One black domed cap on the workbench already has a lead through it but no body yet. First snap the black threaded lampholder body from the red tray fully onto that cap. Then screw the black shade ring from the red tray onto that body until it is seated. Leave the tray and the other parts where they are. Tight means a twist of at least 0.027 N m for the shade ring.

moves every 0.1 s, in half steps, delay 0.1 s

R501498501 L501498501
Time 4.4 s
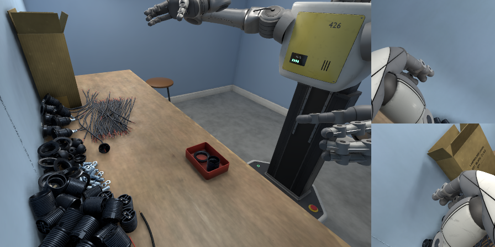C531 R484507432454532417414506550104t509490633i525612635m507613635r489613631e516506543 L559541322404518520524521595104t509510633i525388635m507387635r489387631e690579329

R501502501 L501502501
R503514500e499518499 L501514501e497516500
R503530500e499534499 L503530500e499532499
R501542501e499546499 L503544500e499544501
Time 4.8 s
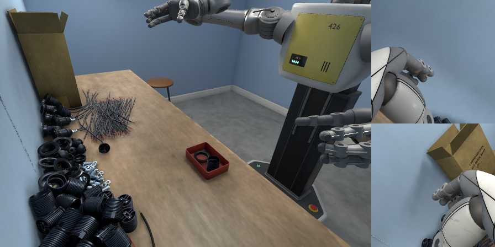C531 R484510432454532417414506550104t509490633i525612635m507613635r489613631e516507543 L559543322404519520524521595104t509510633i525388635m507387635r489387631e690580330

R501550501e500550500 L501550501e499550507
R501548501e500548500 L501548501e499548507
R501542501e499542499 L501542501e499542501
R503536500e499540499 L501536501e497538497
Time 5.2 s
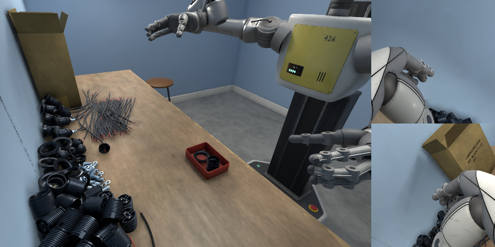C531 R484522432454532417414506550104t509490633i525612635m507613635r489613631e516519543 L559555322404519520524521595104t509510633i525388635m507387635r489387631e691592331

R504534501e499540499 L503534500e497538497
R503536500e499542499 L503536500e497538497
R501538501e499542499 L501538501e497540497
R501538501e499542499 L501538501e497540497
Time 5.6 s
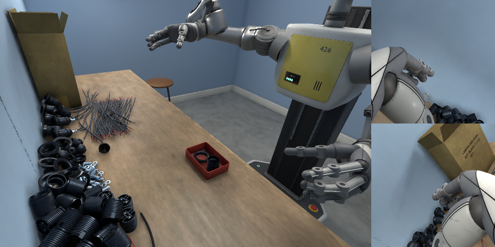C531 R484529432454532417414506550104t509490633i525612635m507613635r489613631e516526543 L559563321404519520524521595104t509510633i525388635m507387635r489387631e691599331

R501530501e499540499 L501530501e496536493
R503518500e499528496 L501518501e496524490
hold
hold
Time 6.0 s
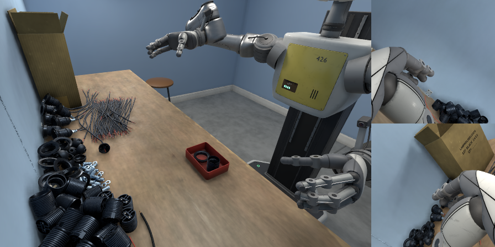C531 R484535432454532417414506550104t509490633i525612635m507613635r489613631e515534543 L559568322404518520524521595104t509510633i525388635m507387635r489387631e690606329

R503498503
hold
hold
Rm500499500
Ri498500500m499487501r500493501
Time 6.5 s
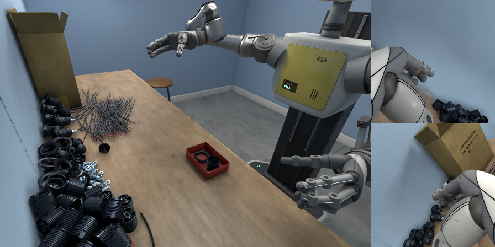C531 R484535432454532417414506550104t509490633i525612635m507613635r489613631e516533543 L559568322404519520524521595104t509510633i525388635m507387635r489387631e690606329

Ri495500500m498454486r499465497
Ri493500499m499443464r500436470
Ri494500499m501455452r500442450
Rm501481465r503472448
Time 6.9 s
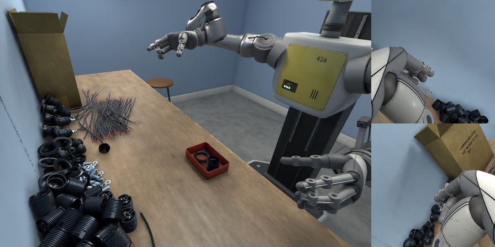C531 R484535432454532417414506550079t509490633i519612635m505558609r487557614e516533543 L559568322404519520524521595104t509510633i525388635m507387635r489387631e690606329

hold
Rm501498493
Rm501500495r500500496
Rr500500498
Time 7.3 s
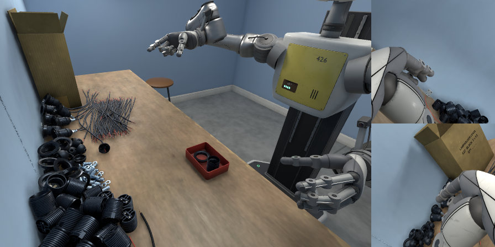C531 R484535432454532417414506550073t509490633i517612634m507547582r489543572e516533543 L559568322404519520524521595104t509510633i525388635m507387635r489387631e690606329

hold
hold
Lr499517501
Lr499546491
Li501500500r500565460
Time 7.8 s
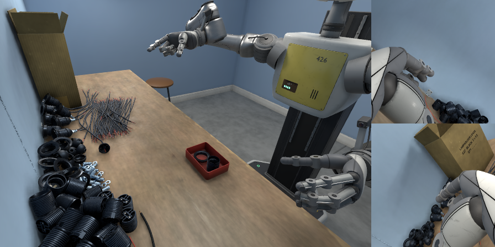C531 R484535432454532417414506550074t509490633i517612634m507547581r489543571e516533543 L559568322404519520524521595104t509510633i525388635m507387635r488399632e690606329

Lr501547443
Lr502519454
hold
Lr500500494
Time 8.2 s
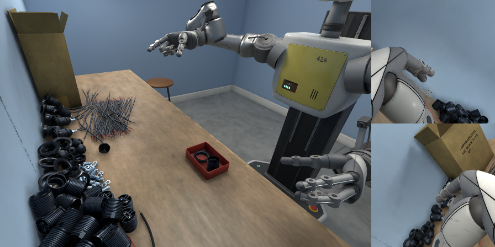C531 R484535432454532417414506550074t509490633i517612634m507547581r489543571e516533543 L559568322404519520524521595104t509510633i526388635m507387635r489457575e690606329

Lr500500498
hold
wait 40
R493504496491498483500t501504501i500492502 L490500516493506487500t501496501i500503501m500502500
R484510493484496465500t501507501i500489502 L478504531487510476500t501493501i500506501m500506500
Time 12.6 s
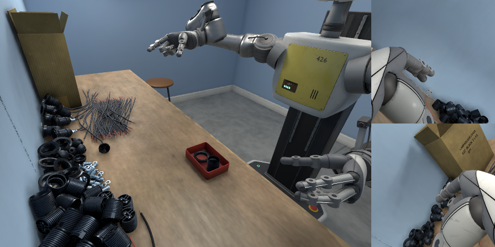C531 R484535432455532417414508550073t509490633i517612634m507547581r489543571e516533543 L558569322404520521525521595104t509510633i526388635m507388635r489457571e690606329

R480514492480496458500t502510501i500487501 L472506537483512472500t502490500i500509500m500509500
R479516493477496455500t502510500i500489500 L473506538483512469500t502490500i500510500m500510500
R476522490466498441500t502509500i500490500 L475504537483514469500t502490500i500509499m500510500e460422438
R470528488453502425500t502509500i500490500 L475504537483514469500t502490500i500510500m500510500e454424444
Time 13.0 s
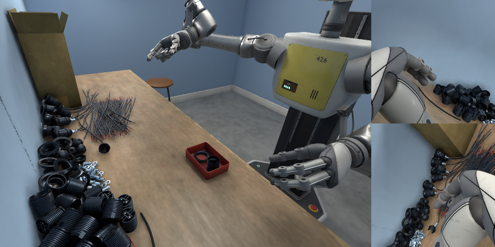C531 R479539429470529409425552541051t511504634i517594636m507547580r489543571e516539544 L552571331414545525540526588079t511496634i526401636m506400635r489457571e682590314

R466532483445506416500t502509500i500491500 L473506538484512470500t502490500i500510500m500511500e443432452
R467536482440510413500t502510500i500496500 L472506540484512470500t502490500i500510500m500511500
R470538482437516413500t500499500 L472506537483514469500t500497500i500505500m500507500
R472538480434522413500t500509499i500488498m500500498r500500499 L473504538483514469500t500491499i500505499m500504499r500500499
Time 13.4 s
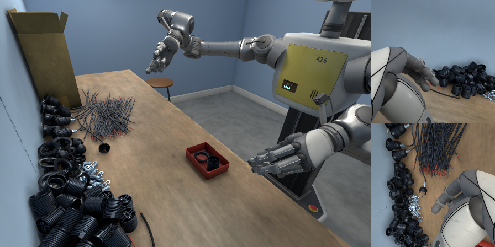C531 R472546425473504404478597510037t512513634i517586636m507547580r489543571e516556542 L546574339429566525553526580056t513485634i526413635m506413635r489457571e669577306

R474536478436528414500t500499500i500498500m499500500r500500501e512610467 L475506540484512470500t500501500i500501500m500501500r500500501
R476536476437530416500t500502500r500500501 L472506540484514470500t500499500i500503500m500503500r500500501
R477536475438534414500t500501500m500500501 L471506538483514469500t500493500i500504500m500504500r500500499
R477536475441536414500 L472506540483512469500t502477496i499511499m500510498r500500497
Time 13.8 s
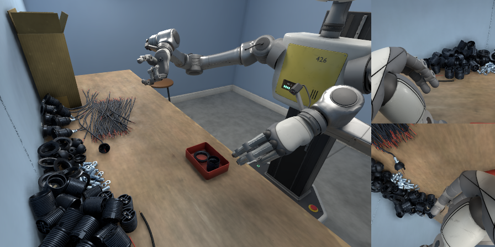C531 R464553420447485417537584461034t513515634i517584636m506547580r489543572e520577535 L541577348448583522566523571049t513482634i526417635m506416635r489457571e651568303

R477534475444540414500 L473508538484512470500t500499500i500501500m500501500r500500499
R479532473448540416500r500500499 L472508540484512470500t499507501r500500501e411460508
R477526475454538416500 L472508540484514470500t498512502e412458512
R474526475460536416500e501528456 L471508538484514470500i500498500
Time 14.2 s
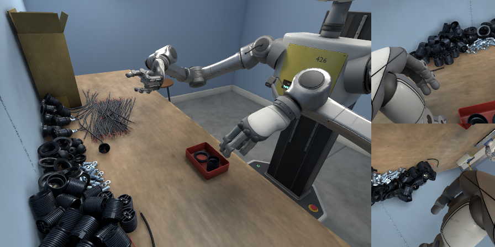C531 R458561416422498438557535426033t513517634i517584636m507547580r489543571e523588529 L536579355467593515575516564044t514479634i526418635m506418635r489457571e637562304

R473526476465532415500e494516455 L471508538483512472500
R470526476471530415500e490506453 L472508540483512472500
R469526478474528415500 L475514537484512470500
R467528476475530417500 L479520533486512472500
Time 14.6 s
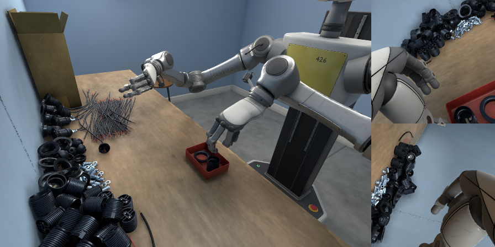C531 R450570411421542455537475411033t513517634i517584636m507547580r489543571e521592517 L529583364493600504584504554048t513481634i525417635m506418635r489457571e614553311

R464528476478532417500 L486530523491508483500
R464528476479532418500 L493534513
R466530478481534417500 L500524506
R463532481482536418500
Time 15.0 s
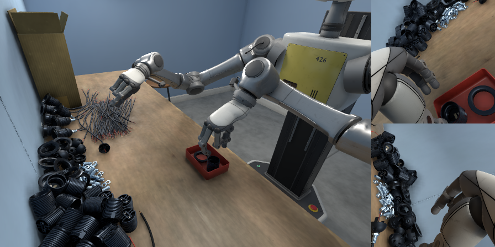C531 R443578407445574460497451413033t513517634i517584636m507547580r489543571e518590509 L527589367501600500586499551048t513481634i525417635m506418635r489457571e608553314

R460534481484538417500
R460536481484540417500
R460538481485542418500
R460536483485542421500e485466432
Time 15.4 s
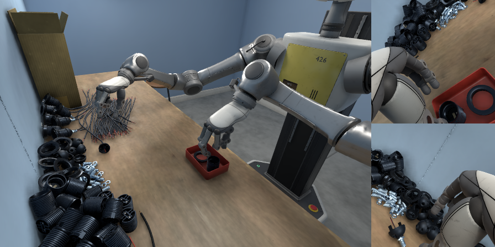C531 R436587403488590458443459428033t513517634i517584636m507547580r489543571e514585497 L527590367500600500586500551048t513481634i525417635m506418635r489457571e609554314

R467528488487536436500e501490408
R476520490491528452500e519506387
R482522493493526456500e524500378
R486526492493526459500e522484389
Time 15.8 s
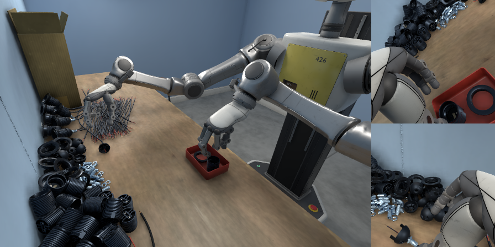C531 R429593400520582447413490451033t513517634i517584636m507547580r489543571e515582472 L527590367500600500586500551048t513481634i525417635m506418635r489457571e609554314

R497530486498516473500e516482429
R508526483e510496467
R508512491e506502489
L501498501
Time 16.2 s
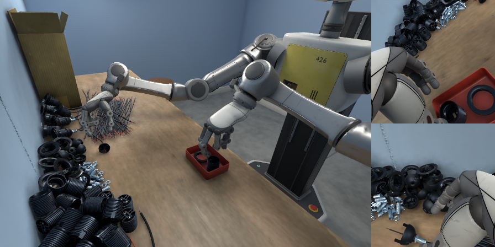C531 R430599396527578444410501457033t513517634i517584636m507547580r489543571e518581463 L527590367500600500586500551048t513481634i525417635m506418635r489457571e609554314

R501496501
hold
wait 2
R504494501
R506492503 L503496500
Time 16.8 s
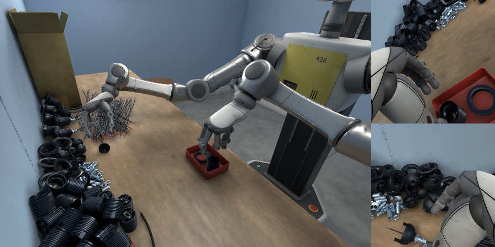C531 R430599396526579445410500457033t513517634i517584636m507547580r489543571e518582462 L527590367500600500586500551048t513481634i525417635m506418635r489457571e609554314

hold
hold
hold
R515508479500498500500 L501520501499498501500
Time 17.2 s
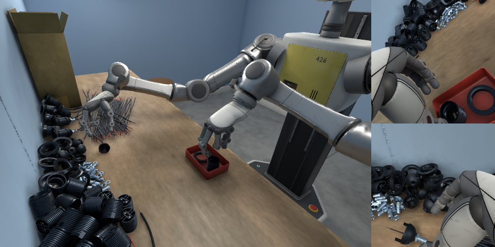C531 R430599397526579445409500457033t513517634i517584636m507547580r489543571e518582462 L527589367500600500586500551048t513481634i525417635m506418635r489457571e609554314

R526518459 L501540501
R528528457500498500500 L503546500500498500500
R518530470 L503544500
R513526481 L501534501
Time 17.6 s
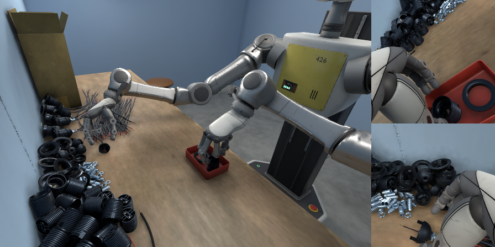C531 R434603389527579445410500456033t513517634i517584636m507547580r489543571e521584459 L528597367500600500585500552048t513481634i525417635m506418635r489457571e609559315

R508516489 L501524501
R507508493 L501512501e501500499
R506504497 L503506500e501498499
L503502500
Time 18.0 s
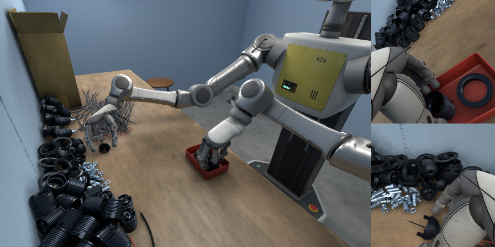C531 R435607387527579445410500456033t513517634i517584636m507547580r489543571e522586458 L527602367500600500585500552048t513481634i525417635m506418635r489457571e610562315

R503498500 Lm501499501
Lm501498501
Rt500503500i499496500 Lt501495500i500503500m500502500
Rt501504500i500495500 Lt501494500i500504500m500505500
Rt501504500i500494500 Li500504500
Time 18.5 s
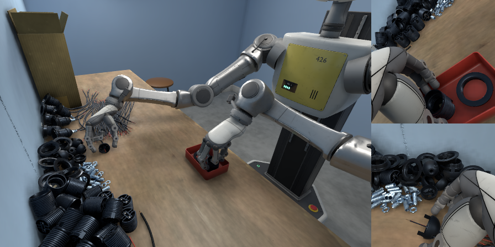C531 R436607386527579445410500456032t513518634i516583636m507547580r489543571e523586458 L528603367500600500585500552046t513480634i525418635m507418635r489457571e610562315

Rt501504500i500494500 Lt501495500i500504500m500505500
Ri500494500 Lt501496500i500504500m500505500
Rt501503500i500494499 Lt500501500i500504500m500501500
Rt501503500i500494499 Lt500501500i500504501
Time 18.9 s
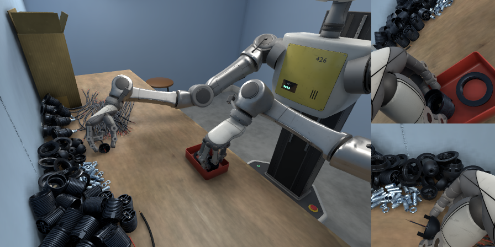C531 R436607386527579445410500456022t514523634i517575636m507547580r489543571e523586458 L528603367500600500585500552035t514475635i525424635m507424636r489457571e610562315

Rt500500501i500497500 Li500504500
Rt500511498i501489498m500500498r500500499 Lt501491498m500504499
Rt502523494i503479493m500500496r500500497 Lt502476494i499509497m499511497r500500498
Rt503531490i504472489r500500497 Lt503468490i498513496m499514495r500500497
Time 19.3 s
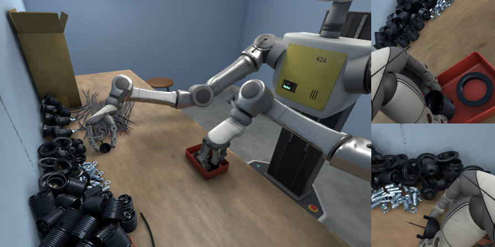C531 R436607386527579445410500456020t514523634i517572636m507547580r489543571e523586458 L527603367500600500585500552035t514476634i526426636m507425635r489457571e610562315

Rt503530490i505472489m500500497r500500497 Lt503470491i498514496r500500497
Rt503532489i506469488m500500497r500500497 Lt503471491i498515496m500515495r500500497
Rt503533489i505468487m500500497r500500497 Lt503471491r500500497
Rt503533488i505467486m500500497r500501497 Lt502471490r500500497
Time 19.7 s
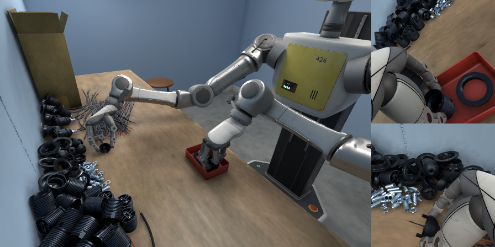C531 R436607386527579445410500456017t515526634i516571635m507547575r489544566e523586458 L527603367500600500585500552031t515473634i526426635m506426635r489456567e610562315

Rt503534488m500500497r500501497 Lt502470490r500499497
Rt503535487i506466485m500500497r500501497 Lt502471490r500499497
Rt503535487m500500497r500501497 Lt502471490m500515494r500499497
Rt503535487i506465485m500500497 Lt502471490
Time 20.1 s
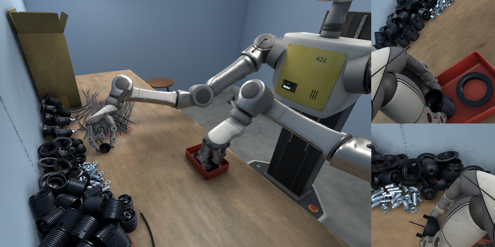C531 R436607386527579445410500456017t515526634i517571635m507547571r489545562e523586458 L528603367500600500585500552031t515473634i526426635m507425635r489455563e610562315

Rt503535487m500501498r500501499 Lt502471490r500499498
Rt503536487i504464484m500501498r500501499 Lt502471490
Rt504536486i505463483 Lt502471490r500498499
Rt504537486 Lt502471490
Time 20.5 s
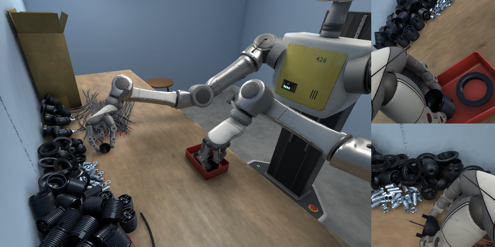C531 R436607386527579445410500456017t515526634i518571635m507548568r489546560e523586458 L527603367500600500585500552031t515473634i526426635m507425635r489454561e610562315

Rt504538485i506462482 Lt502471490
Rt504538485 Lt502471490
Rt504538485 L501496501t502471490
R503488503t504538485 L501486501t502471490
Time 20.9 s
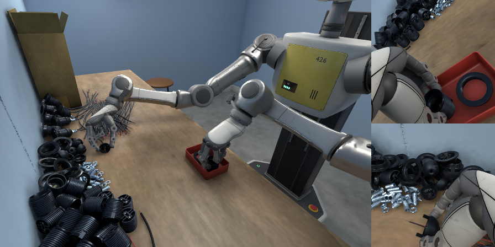C531 R436607386527579445410500456017t515527634i516571635m507548567r489546560e523586458 L527603367500600500585500552031t515473634i526426635m507425635r489453560e610562315

R506480506t504538485e500494492 L501472501t502471490
R509476508t504538485e504496487 L497454503t502471490
R511480508499498499500t504538485e503498491 L490442507500502503500t502471490
R513484515496490499500t504538485e493496510 L480450517499512510500t502471491i498515495
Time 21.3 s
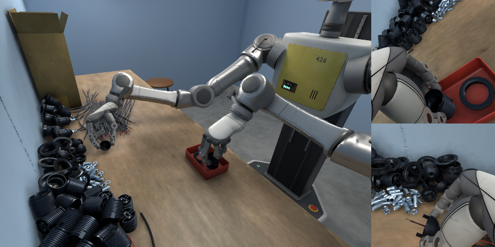C531 R436604387527579445410500456017t515527634i516571635m507548567r489546560e524586456 L527596367500600500585500552031t515473634i526426635m507425635r489453560e608557315

R517486520491482497500t504538485e485494527 L472468523497520520500t502471491
R520488522489480497500t504540484i508461481e482496536 L466480526497524525500t502469490i498516495m499516494
R524490524489480497500t504540484e485500533 L462488527497524525500t503465487i497518495m499518493
R523492525489480497500t504540484i508460481 L458492529497524525500t503461485i497519494m499519492
